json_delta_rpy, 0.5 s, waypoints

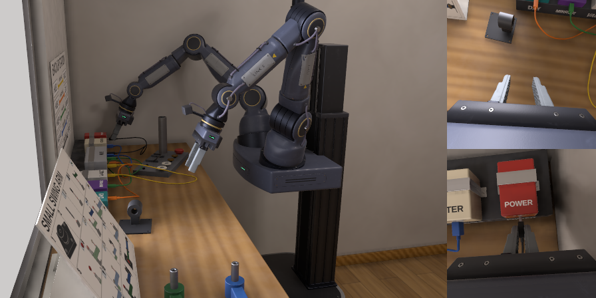R 628 -384 62, 44 0 -90, -1 -100 0, 10. L 418 335 142, 44 1 -90, 1 -100 0, 40. Base. Camera 645 1603 548, -24 -93 -27, -97 24 1

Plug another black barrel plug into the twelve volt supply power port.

{"right": {"position": {"x": 4.2, "y": 0.1, "z": 0.2}, "rotation": {"roll": 0.0, "pitch": -0.1, "yaw": 0.0}, "grip": 0.00}, "left": {"position": {"x": 0.1, "y": -0.1, "z": 0.0}}}
